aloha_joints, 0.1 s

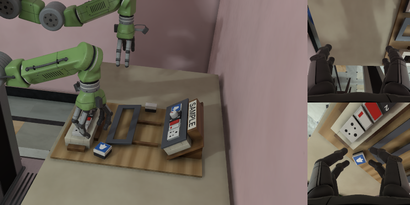R joints -1 -40 85 66 123 139 76, 426 -208 91, 5 -6 -100, 65 76 -1, 52, tips 18 -34 146, 18 34 147, -18 34 147, -18 -34 146. L joints 3 -30 95 51 112 157 -161, 454 220 150, 0 0 -100, 0 -100 0, 126, tips 18 74 147, 18 -74 147, -18 -74 147, -18 74 147. Torso joints 679. Base. Camera 677 -1063 805, -6 82 -56, 99 11 6
[0.058, -0.519, 1.651, 0.892, 1.961, 2.735, -2.809, 1.00, 0.018, 0.074, 0.147, 0.018, -0.074, 0.147, -0.018, -0.074, 0.147, -0.018, 0.074, 0.147, -0.012, -0.705, 1.492, 1.157, 2.148, 2.431, 1.334, 0.41, 0.018, -0.034, 0.146, 0.018, 0.034, 0.147, -0.018, 0.034, 0.147, -0.018, -0.034, 0.146, 0.679, 0.000, 0.000, 0.000]

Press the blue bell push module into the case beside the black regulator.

[0.058, -0.522, 1.653, 0.894, 1.960, 2.736, -2.810, 1.00, 0.018, 0.074, 0.147, 0.018, -0.074, 0.147, -0.018, -0.074, 0.147, -0.018, 0.074, 0.147, 0.084, -0.543, 1.467, 0.956, 2.242, 2.369, 1.003, 0.41, 0.018, -0.034, 0.146, 0.018, 0.034, 0.147, -0.018, 0.033, 0.147, -0.018, -0.033, 0.146, 0.679, 0.000, 0.000, 0.000]
